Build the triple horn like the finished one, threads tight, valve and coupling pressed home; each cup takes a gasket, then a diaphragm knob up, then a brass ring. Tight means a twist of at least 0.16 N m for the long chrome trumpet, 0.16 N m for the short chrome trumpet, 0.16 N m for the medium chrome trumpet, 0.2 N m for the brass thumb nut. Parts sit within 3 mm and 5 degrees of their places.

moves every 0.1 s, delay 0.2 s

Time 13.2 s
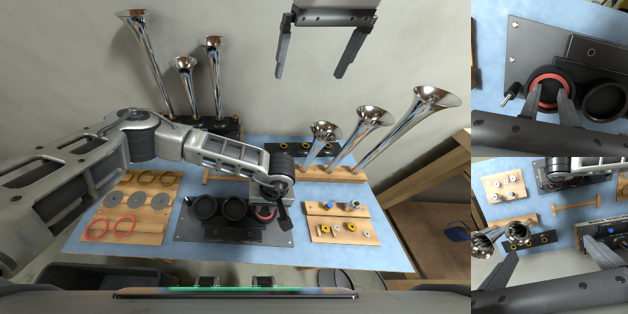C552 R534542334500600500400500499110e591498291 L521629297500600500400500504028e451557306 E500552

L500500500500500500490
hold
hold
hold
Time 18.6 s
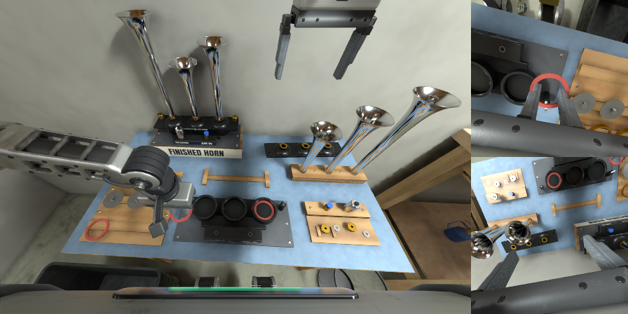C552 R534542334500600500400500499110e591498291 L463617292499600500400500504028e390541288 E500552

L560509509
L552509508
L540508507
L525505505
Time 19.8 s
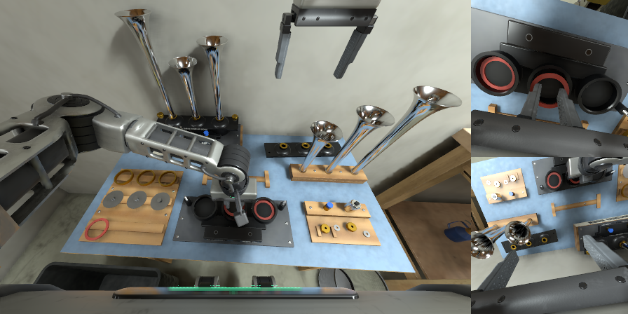C552 R534542334500600500400500499110e591498291 L497624298500600500400500504028e428550306 E500552

L500510500
hold
hold
hold
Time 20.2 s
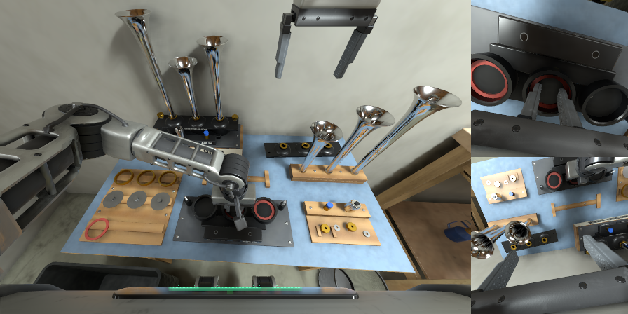C551 R534542334500600500400500499110e591498291 L497630298500600500400500504028e428554306 E500552

L500501500500499500490
hold
hold
hold
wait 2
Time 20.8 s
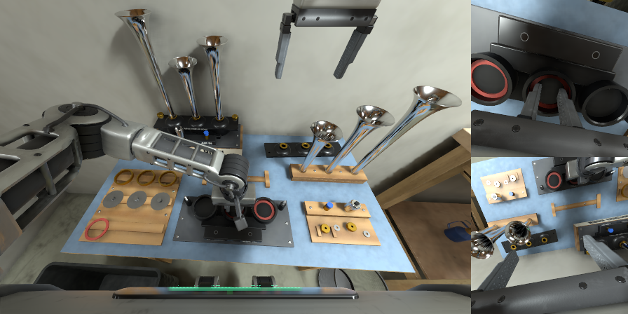C552 R534542334500600500400500499110e591498291 L497630298500600500400500503028e428554306 E500552

L500495500
L500485500
L489478499
L469479496500498500500
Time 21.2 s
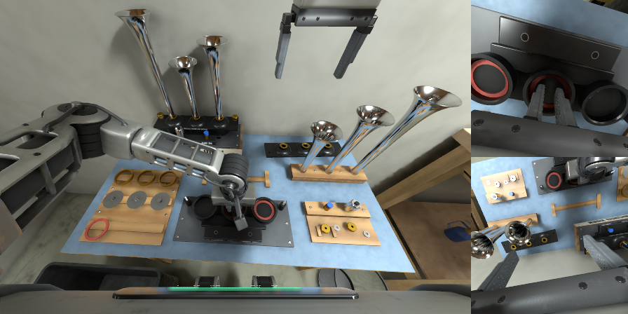C552 R534542334500600500400500499110e591498291 L497628298500600500400500503018e428554306 E500552

L453484494500496500500
L444489492500496500500
L441493492500496500500
L440495492500496501500
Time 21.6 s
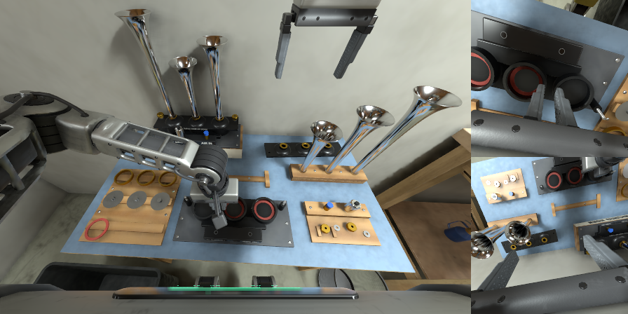C552 R534542334500600500400500499110e591498291 L483620296500600500400500500018e416548303 E500552

L440496492500496501500
L440497491500496501500e447485451
L440499491500495500500e452485443
L440500492500495500500
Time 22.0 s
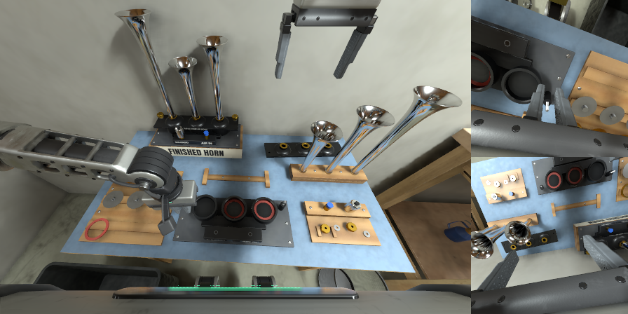C552 R534542334500600500400500499110e591498291 L457618292500600500400500494018e392542289 E500552

L440501492499496500500
L440502492499496501500
L439503492500495501500
L439504492500495501500
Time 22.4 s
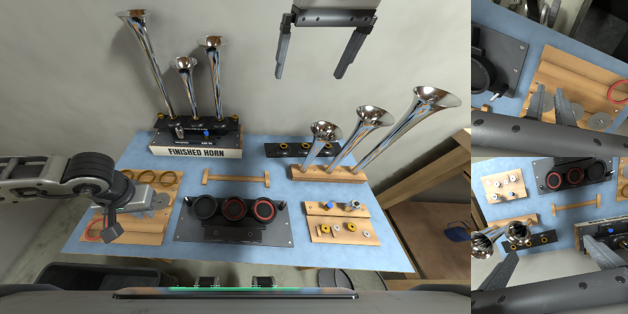C552 R534542334500600500400500499110e591498291 L432618288501600500401501488018e373537262 E500552

L441504492500496501500
L443504492500496501500
L451503493500497500500e504499461
L462503494500497500500
